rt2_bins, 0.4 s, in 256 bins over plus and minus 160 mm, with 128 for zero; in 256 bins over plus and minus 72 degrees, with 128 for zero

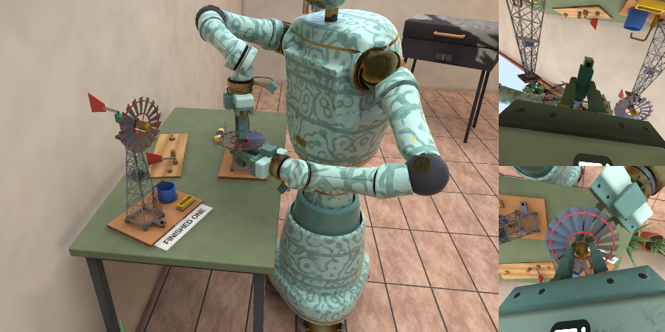R 418 68 257, 1 0 -100, 25 97 0, 29. L 416 76 197, 35 -94 -3, 94 35 0, 21. Base. Camera 860 940 729, -41 -76 -51, -88 47 0

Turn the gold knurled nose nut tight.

0 128 128 128 128 128 174 246 128 128 128 128 128 128 255 128 128 128
